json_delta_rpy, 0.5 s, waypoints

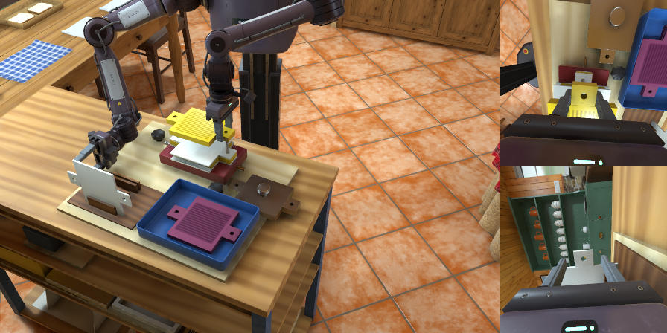R 584 -462 98, 94 -35 -1, -1 0 -100, 66. L 452 -55 163, 0 0 -100, 94 -35 0, 44. Base. Camera 1584 166 1052, -74 -10 -67, -11 99 -2

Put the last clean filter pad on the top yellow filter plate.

{"right": {"position": {"x": 5.8, "y": -2.4, "z": 0.0}, "rotation": {"roll": 0.0, "pitch": 0.0, "yaw": -0.1}}, "left": {"position": {"x": -0.7, "y": 0.9, "z": -4.4}, "rotation": {"roll": -0.4, "pitch": 0.0, "yaw": 0.0}, "grip": 0.30}}
